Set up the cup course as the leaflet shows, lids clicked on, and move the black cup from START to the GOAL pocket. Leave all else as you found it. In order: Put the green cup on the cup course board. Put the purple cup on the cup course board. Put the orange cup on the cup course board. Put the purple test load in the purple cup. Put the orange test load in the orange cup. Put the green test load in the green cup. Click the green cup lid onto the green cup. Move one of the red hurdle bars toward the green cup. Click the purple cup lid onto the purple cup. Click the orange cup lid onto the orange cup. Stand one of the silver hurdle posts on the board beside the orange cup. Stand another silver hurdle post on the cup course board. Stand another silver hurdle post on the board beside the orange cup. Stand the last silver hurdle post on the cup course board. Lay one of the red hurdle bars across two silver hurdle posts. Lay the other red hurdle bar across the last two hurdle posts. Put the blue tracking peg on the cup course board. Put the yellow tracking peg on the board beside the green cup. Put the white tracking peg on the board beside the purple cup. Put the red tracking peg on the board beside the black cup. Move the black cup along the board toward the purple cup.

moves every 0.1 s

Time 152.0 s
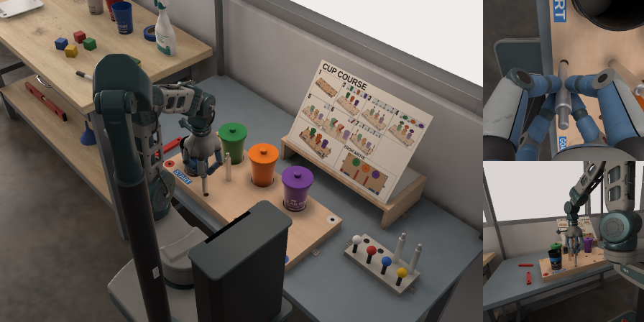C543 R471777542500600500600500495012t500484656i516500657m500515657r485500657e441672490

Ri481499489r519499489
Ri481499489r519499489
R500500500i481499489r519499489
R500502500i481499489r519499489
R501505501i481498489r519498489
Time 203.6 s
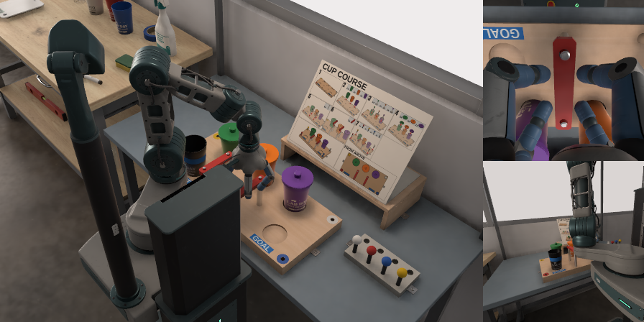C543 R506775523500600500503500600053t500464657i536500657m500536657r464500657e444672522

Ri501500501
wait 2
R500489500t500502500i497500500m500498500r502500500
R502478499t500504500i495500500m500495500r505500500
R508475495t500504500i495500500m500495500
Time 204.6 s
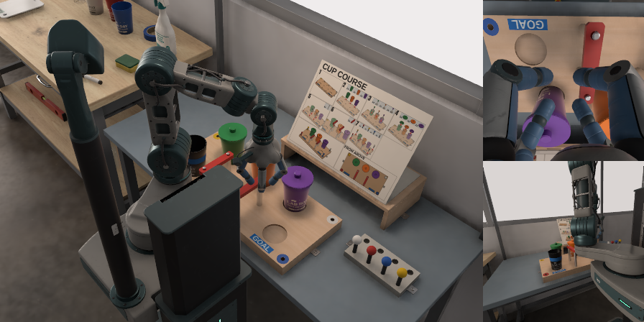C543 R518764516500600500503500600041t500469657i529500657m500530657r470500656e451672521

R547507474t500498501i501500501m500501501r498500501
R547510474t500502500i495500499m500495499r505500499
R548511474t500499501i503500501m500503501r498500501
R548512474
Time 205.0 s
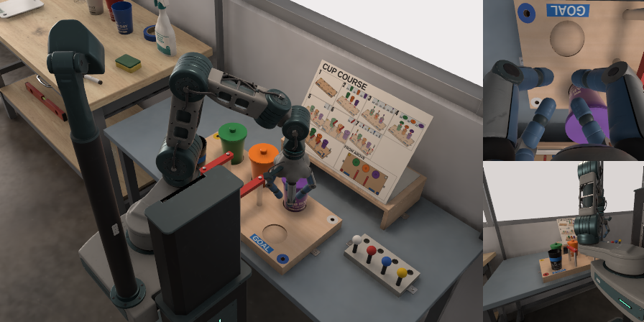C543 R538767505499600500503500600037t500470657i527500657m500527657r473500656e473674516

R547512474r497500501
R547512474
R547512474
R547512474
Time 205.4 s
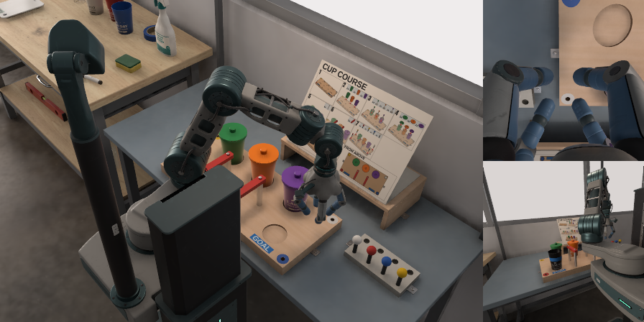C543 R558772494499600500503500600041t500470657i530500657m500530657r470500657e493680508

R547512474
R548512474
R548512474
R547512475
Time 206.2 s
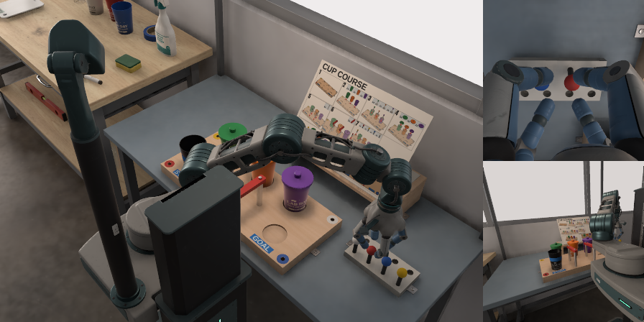C543 R597782471499600500503500600041t500470658i530500657m500530657r470500657e529702488

R524506488
R512502495
hold
hold
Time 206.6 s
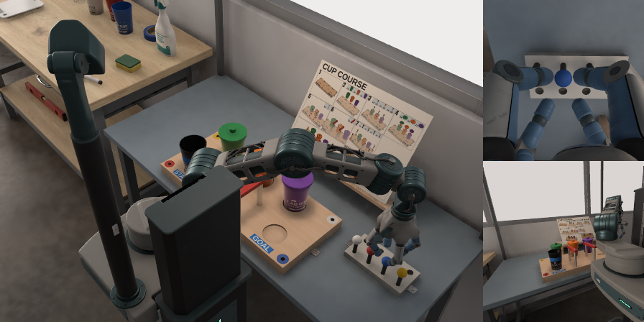C543 R603784468499600500503500600041t500470658i530500657m500530657r470500657e534707484

R500500500
hold
R500504500t500502499i497500499m500497499r503500499
R499511500t500506498i492500497m500492497r508500497
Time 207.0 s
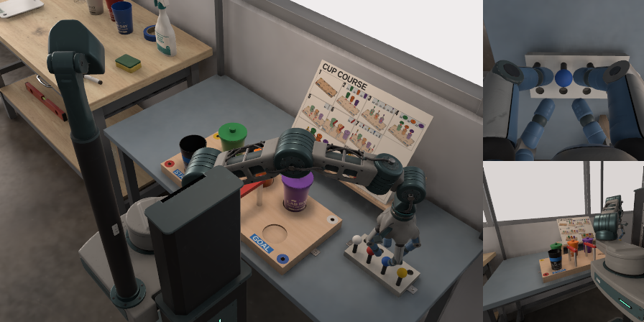C543 R603784468500600500503500600041t500470657i530500657m500530657r470500657e534707484

R499517500t500502499i497500499m500497499r503500499
R500517500t500504499i493500498m500493498r507500498
R500515500t500507501i499500502m500494502r506500502
R500512500m500499502
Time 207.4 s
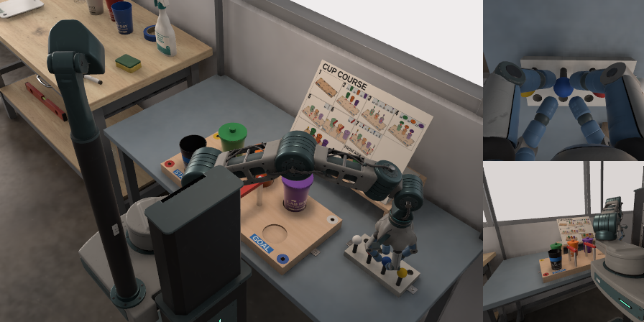C543 R603791468500600500503500600028t500475656i523500656m500522656r477500655e535709484

R500508500t500502501i499500502m500499502r501500502
Ri496500501m500501501r501500501
Rt500502499i497500498m500496498r503500498
Rt500508497i490500495m500488495r511500495
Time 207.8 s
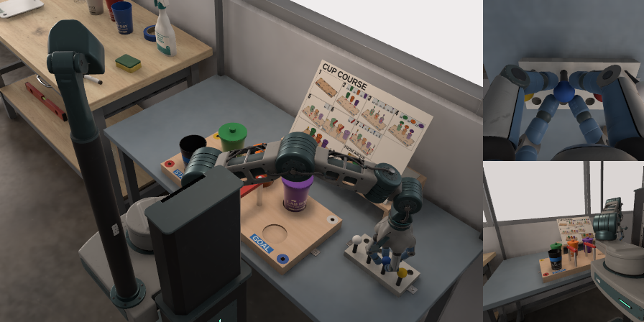C543 R603793468500600500503500600025t500478657i523500657m500522657r479500657e535710484

Rt500512495i483500491m500482491r518500491
R500499500t500509496i486500493m500485493r515500493
R499490500
R499480500i487500494
R495478499
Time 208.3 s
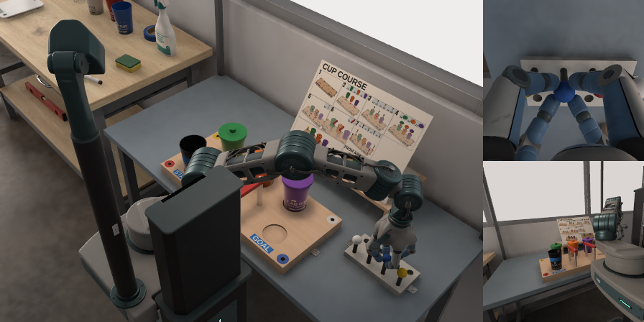C543 R603789468500600500503500600022t500480657i522500657m500521657r480500657e535708484

R489480496
R474485493
R459489490
R450493491
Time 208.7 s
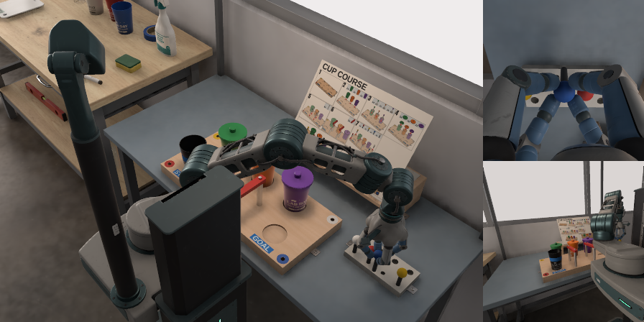C543 R593783465501600500503500600022t500480657i522500657m500521657r480500657e526699486

R447495494t500510495i485500493m500484492r516500492
R446497498t500511495i483500492m500482491r518500491
R445497501t500513494i481500491m500480490r520500490
R446497505
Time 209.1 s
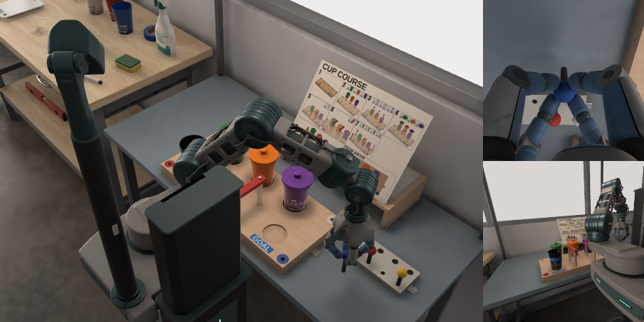C543 R570781464501600500503500600022t500480656i521500657m500521657r481500657e509687491

R447497509
R447497514t500512494
R448497518
R451497521
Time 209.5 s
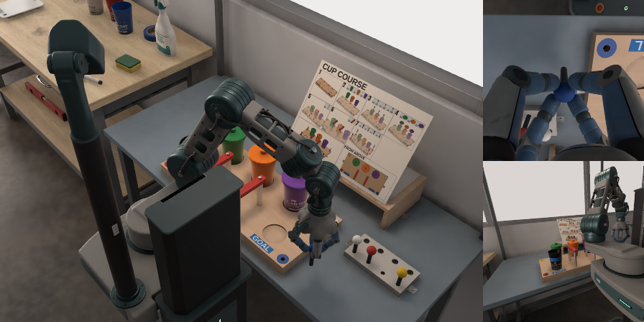C543 R548780470501600500503500600021t500480656i521500657m500521657r481500657e492679499

R456497522
R466498519
R477499513i483500491m501481490r519500490
R489500507
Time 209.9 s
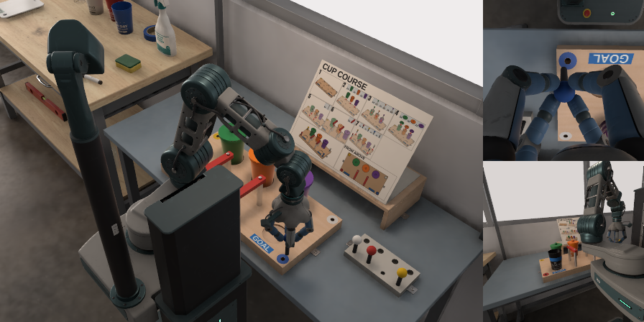C543 R533779478501600500503500600021t500480656i521500657m500521657r481500657e479675507

Rt500508497i489500495m501487494r513500494
Rm501487494
Rm501487494
Rt500508496m501487494
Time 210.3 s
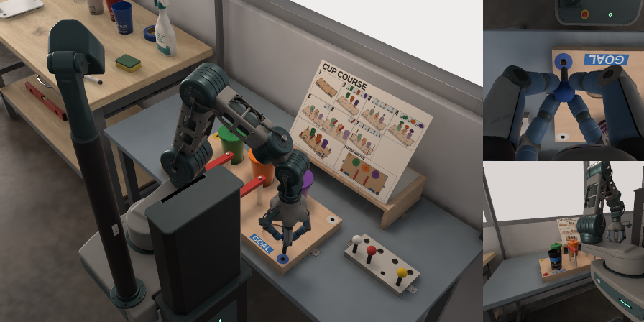C543 R532779478500600500503500600022t500480657i522500657m500521657r481500657e479675507

R500501500
R499503499i489501495m501488494r512501494
R499505499
R499505498i489501495m501487494
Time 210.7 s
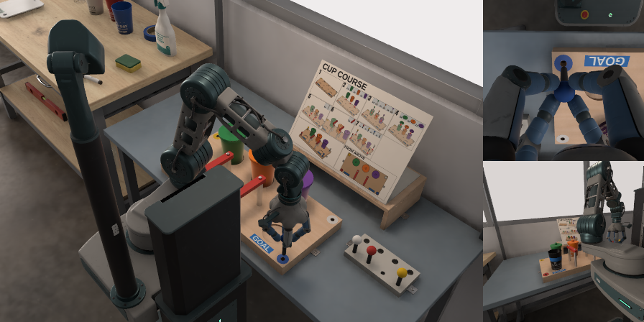C543 R532781478500600500503500600022t500480657i522500657m500521657r480500657e479675506

R499505498
R499505499m501486493r513501493
R499506499m501486493r513501493
R499506499m501486493
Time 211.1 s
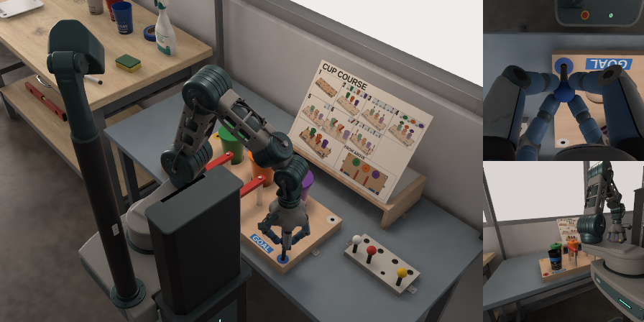C543 R532783477500600500503500600022t500480657i522500657m500521657r481500657e481675506

R499506499t500509496i488501494m501486493
R499505499i488501494m501486493r514501493
R500505500i488501494m501486493r514501493
R500505500i488501494m501486493r514501493
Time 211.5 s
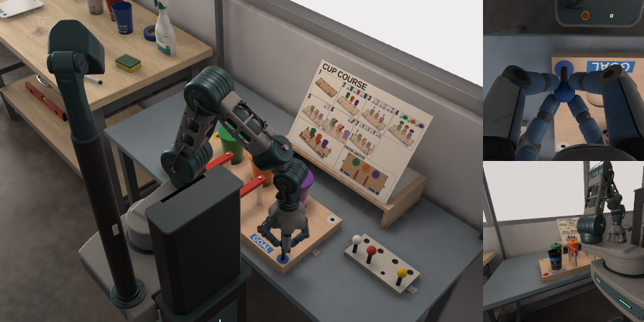C543 R532786477500600500503500600022t500480657i522500657m500521657r481500657e482676505

R500506500i488501495m501486493r514501494
R500506500i488501495m501486493r514501494
R500506500i488501495m501486494r514501494
R500505500i488501494m502486493r514501493
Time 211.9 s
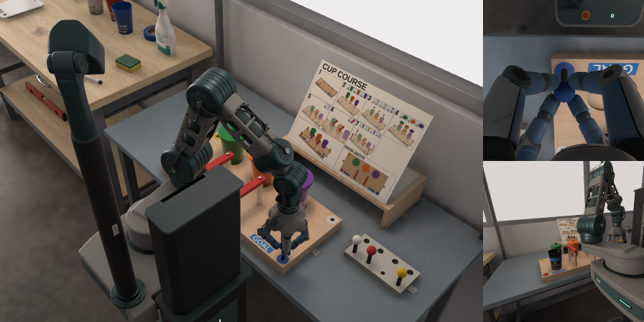C543 R532788477500600500503500600022t500480657i522500657m500521657r481500657e483677504

R500505500i488501494m502486493r513501493
R500506500i488501495m502486493r513501493
R500506500i489501495m502486493r513501493
R500505500i488501495m502486493r513501493
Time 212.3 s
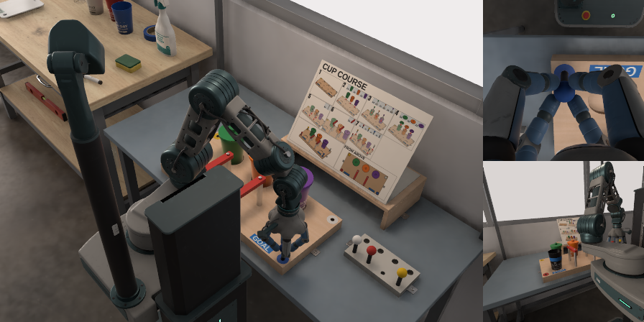C543 R532791477500600500503500600022t500480657i522500657m500521657r481500657e485677503

R499504500i488501495m502486494r513501494
Ri487501494m502485493r514501493
R500500500t500511495i485501493m502483492r517501492
Rt500512494i483501492m502481490r519501490
Ri483501492m502481490r519501490
Ri483501492m502481490r518501490
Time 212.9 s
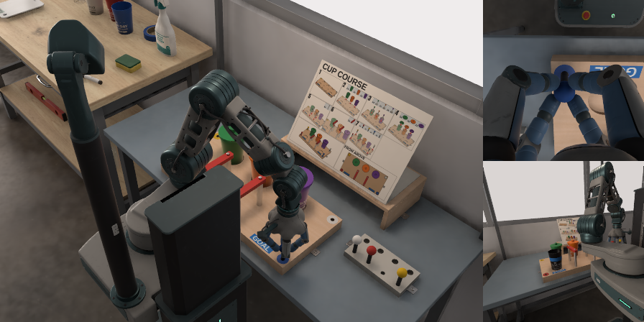C543 R532791477500600500503500600021t500480656i522500657m500521657r481500657e485677503

Ri483501492m502481490r518501490
Ri483501492m502481490r518501490
Ri484501492m502482491r517501491
R500500501t500506498i492501497m501491496r509501496
Rt500499500i501500500m500501500r499500500
Rt500498500i502500500m500502500r498500500
Rt500496500i504500500m500504500r496500500
Rt500493500i507500500m500507500r492500500
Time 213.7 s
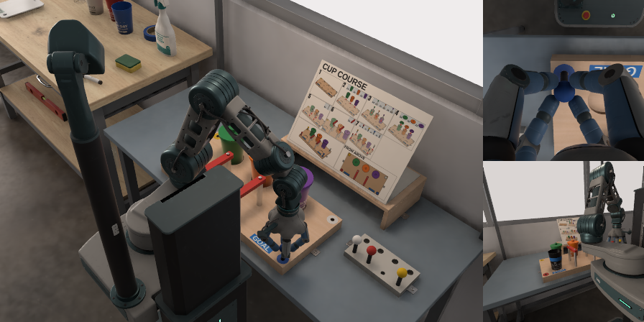C543 R532791477500600500503500600027t500478657i524500657m500523657r478500657e485677503

Rt500492500i507500500m500507500r491500500
Rt500495500i504500500m500504500r494500500
hold
hold
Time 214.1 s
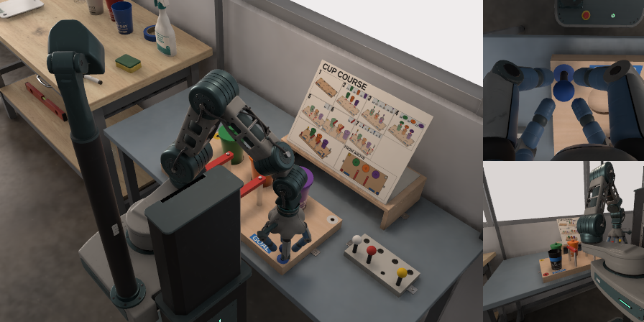C543 R532791477500600500503500600039t500471657i530500657m500529657r471500657e485677503

hold
Rt500500501
hold
R500500499
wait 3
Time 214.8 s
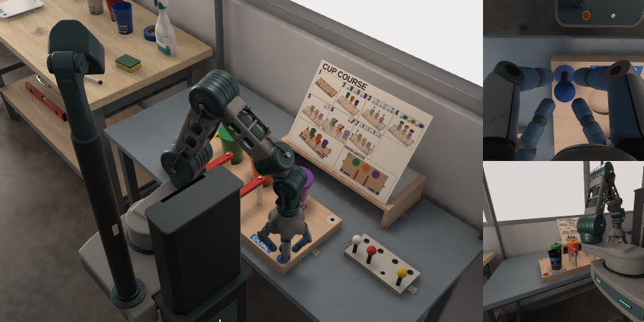C543 R532791477500600500503500600039t500471658i530500657m500529657r471500657e485677503

R500490501
R501478500t500499500i501500501m500501501r499500501
R507468499
R514466497500501500500m500501500
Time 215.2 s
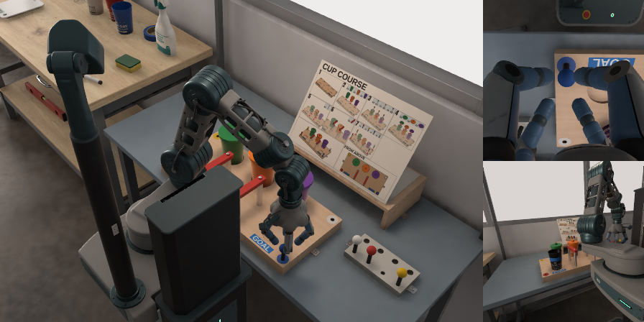C543 R533781477500600500503500600041t500470658i531500658m500530658r470500658e481676505

R525471494
R536479492500502500500
R545490490
R550498489500502500500
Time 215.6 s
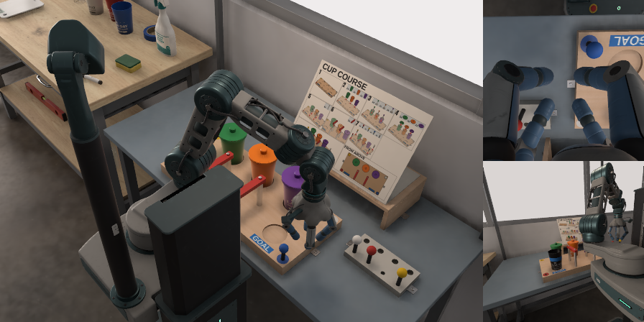C543 R549773473500600499506501600041t500470658i531500658m500530657r469500658e488677503

R552505488501502500500
R552508488501503500500
R551510488500503499500
R551510489500502499500
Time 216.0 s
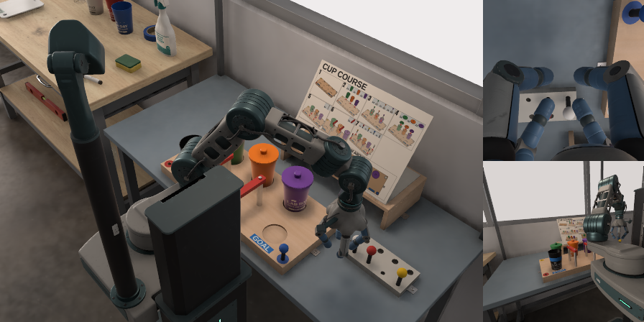C543 R571776468499600500510500600041t500470658i531500658m500530657r469500658e506685494

R552510489500502499500
R552510488500502499500
R552510488500503498500
R551510489
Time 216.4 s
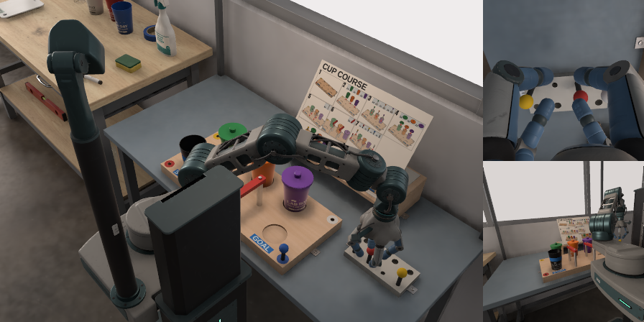C543 R593780463499600500513500599041t500470658i531500658m500530657r469500658e524697486

R551509489500502499500
R548509489500502499500
R537508491500502499500
R525505494
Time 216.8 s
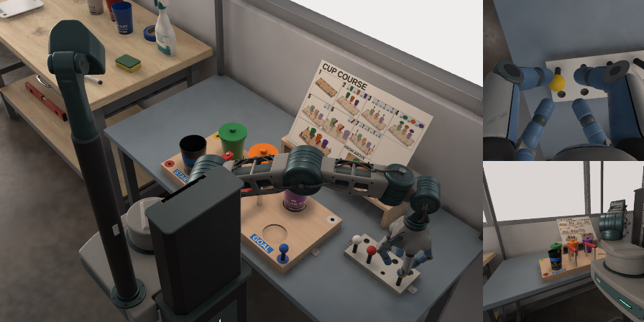C543 R610784459499600500516501599041t500470658i531500658m500530657r469500658e539714476

R513502497
hold
hold
hold
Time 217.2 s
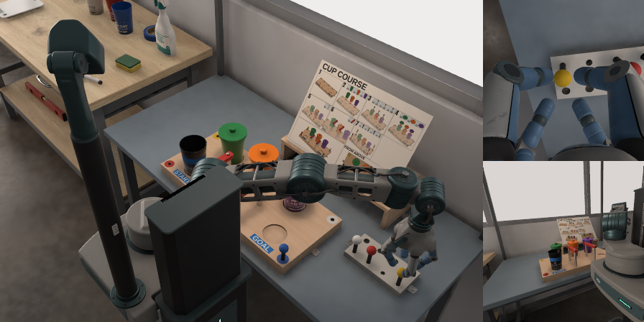C543 R612784459499600500516500599041t500470658i531500658m500530657r469500658e542719474

R501508498t500503499i495500498m500497499r505500498
R501515498t500506498i491500497m500492498r509500497
R500518499t500502499i496500499m500498499r503500499
R500516500t500504499i494500498m500495498r506500498
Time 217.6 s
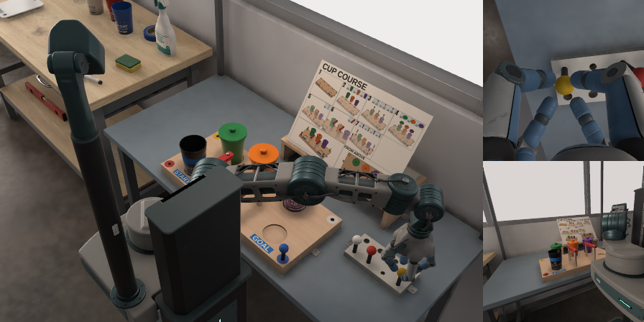C543 R612790458499600500516500599033t500473656i525500656m500526656r475500656e542720474

R500513501t500502501i498500501m500498501r502500501
R500510500m500494501
R500506500t500502501i499500502m500499502r501500502
Rt500504500i497500501m500497501r503500501
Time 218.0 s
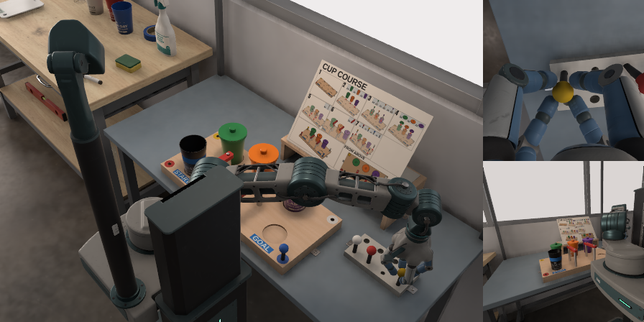C543 R612794458500600500516500599027t500476657i523500657m500522657r477500657e542722474

Rt500504500m500497500
Rt500503499i495500498m500495498r505500498
Rt500507496i487500493m500487493r513500493
R500494500t500511494i481500490m500481490r519500490
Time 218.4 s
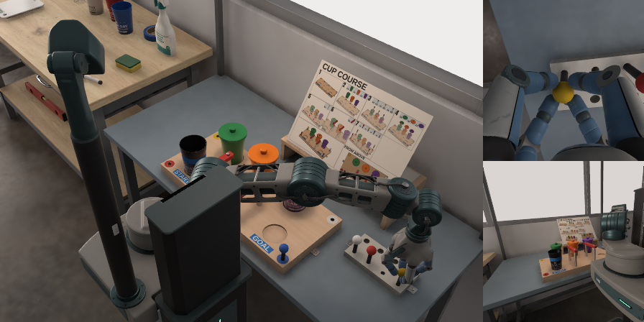C543 R612793458500600500516500599023t500478657i521500657m500520657r479500657e542722474

R500483500t500511494
R498474503t500511494i482500490r518500490
R496471509
R492471522i482500490
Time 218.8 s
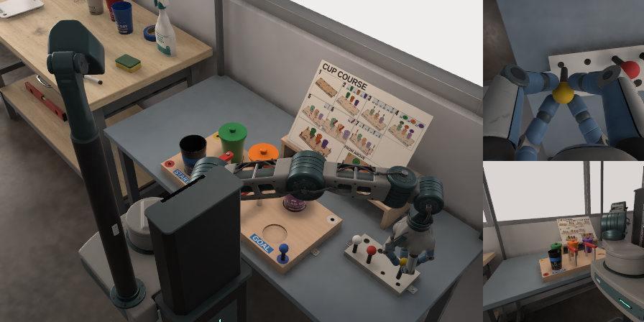C543 R612783461500600500516500599022t500479656i521500656m500520656r480500656e541717475

R486475535t500511495r518500490
R481479546500500500500
R478484550
R477488550
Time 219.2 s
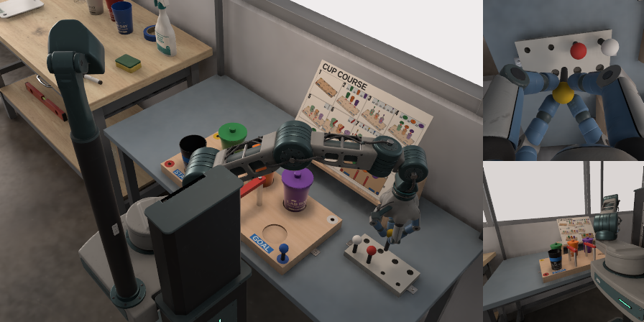C543 R604775480500600500516500599022t500479656i521500656m500520656r480500656e534705488

R476491549
R475493550
R474495550
R472495549
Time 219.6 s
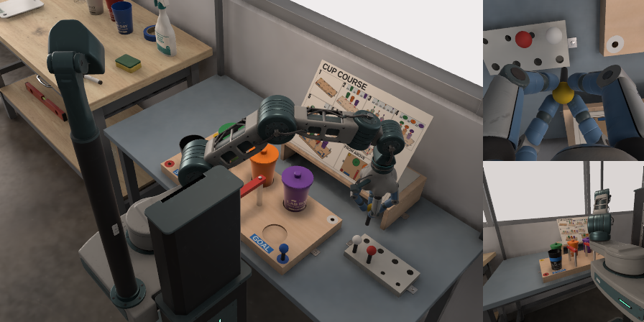C543 R593772501501600500516500599022t500479656i521500656m500520656r480500656e523696503

R472496548
R471496548
R470496547
R469496547
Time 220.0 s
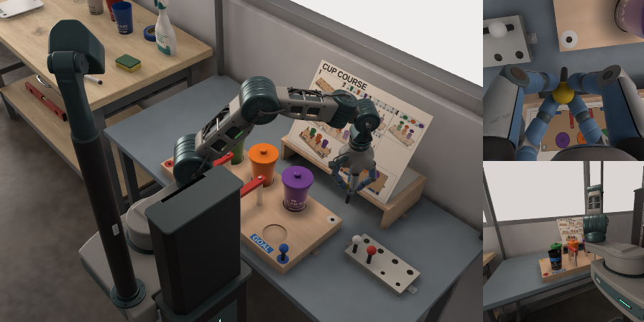C543 R581771522501600500516500599022t500479656i521500656m500520656r480500656e512690515

R468496546
R468496546
R467496545
R466496544
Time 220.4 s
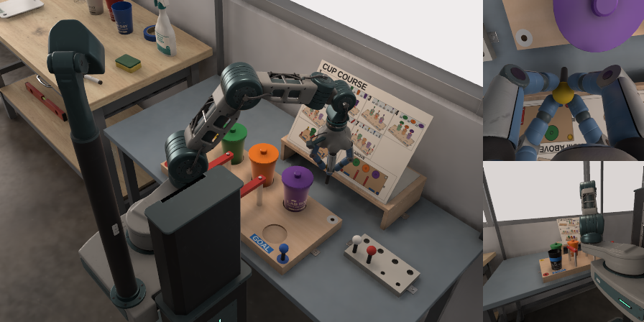C543 R567769541500600500516500599022t500479656i521500656m500520656r480500656e501685524

R465496543m500482490
R464496543
R463496542
R462497541
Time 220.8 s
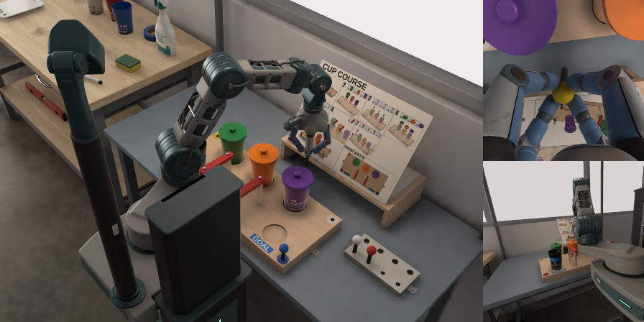C543 R552767559500600500516500599022t500479656i521500656m500520656r480500656e489683532

R461496541
R460496540
R459496539
R459497538
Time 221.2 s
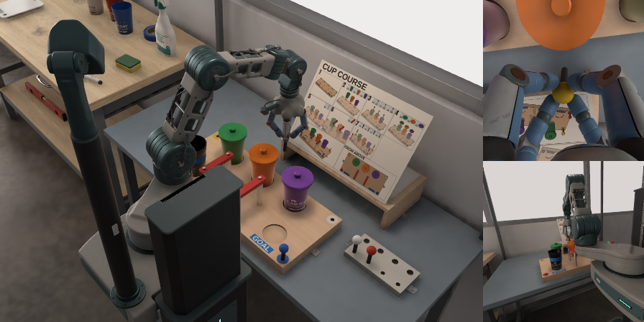C543 R535766577500600500516500599022t500479656i520500656m500520656r480500656e478681538

R458497537
R457496536
R457496535
R456497535
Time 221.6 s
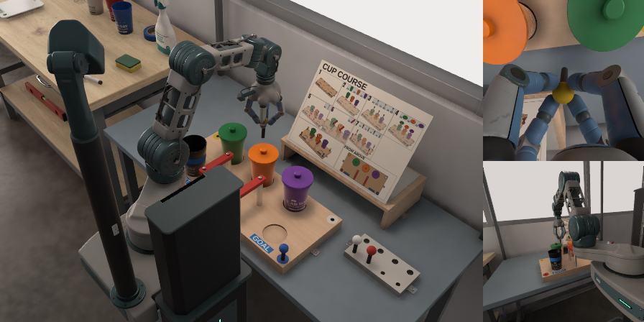C543 R517765592500600500516500599022t500479656i520500656m500520656r480500656e468680544

R456498534
R455500533
R454503532
R454507531
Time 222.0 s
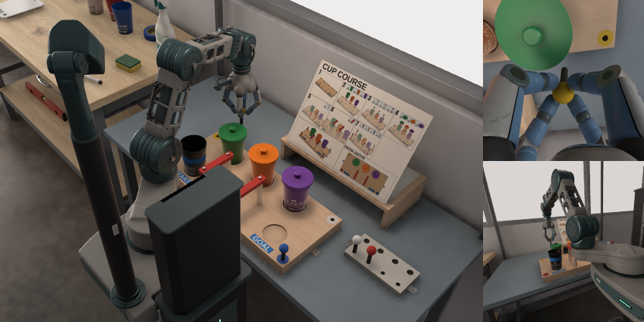C543 R498765606500600500516500599022t500479656i520500656m500520656r480500656e459681549

R454510529
R458517526
R465524522
R475527515
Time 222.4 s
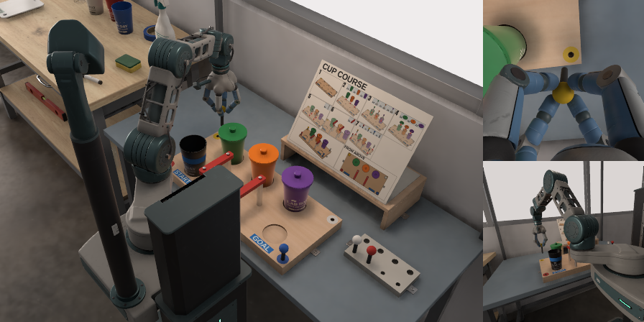C543 R482773617500600499516501599022t500479656i521500656m500520656r480500656e452683556

R486525507
R495518502
R499508500t500510496i482499491r519499490
Ri482499491r519499490
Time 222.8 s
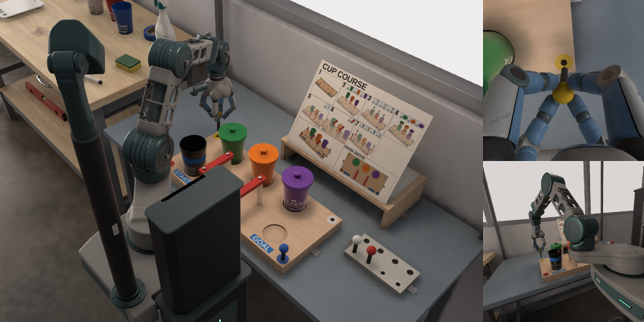C543 R480780618500600500516500599022t500479656i521500656m500520656r480500656e451685559

Ri482499491r519499490
Ri482499490m500482491r519499490
hold
R500502500i482499490r519499490
R499504499i482499490r519499490
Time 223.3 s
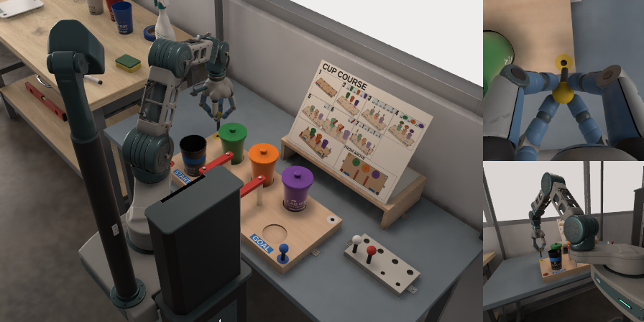C543 R479780618500600500516500599022t500479656i521500656m500520656r480500656e451685558

R499506498i482499490r519499490
R499506498i482499491r519499490
R499505499i482499491r519499490
R499505499i482499491r519499490
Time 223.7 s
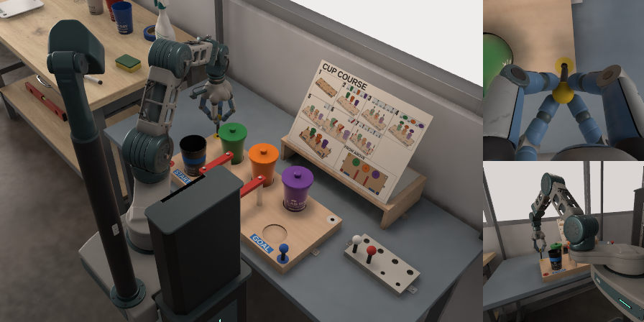C543 R479783618500600500516500599022t500479656i521500656m500520656r480500656e451686559

R499506499i482499490r519499490
R499506498i482498490r519498490
R500505499i482498490r519498490
R500505500i482498491r519498490
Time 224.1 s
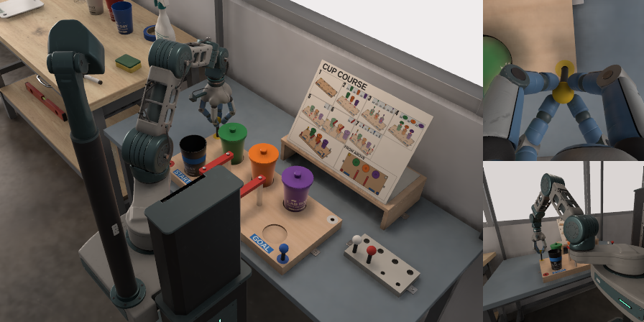C543 R479785617500600500516500599022t500479656i521500656m500520656r480500656e451686559

R500506500i482498491r519498490
R500506500i482498491r519498490
R500505500i482498491r519498490
R500505500i482498491r519498490
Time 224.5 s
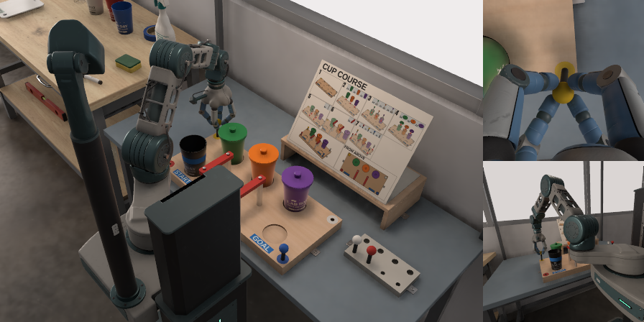C543 R479788617500600500516500599022t500479656i521500656m500520656r480500656e452687560

R500506500i482498491r519498490
R500506500i482498491r519498490
R500506500i482498491r519498490
R500505500i482498491r519498490
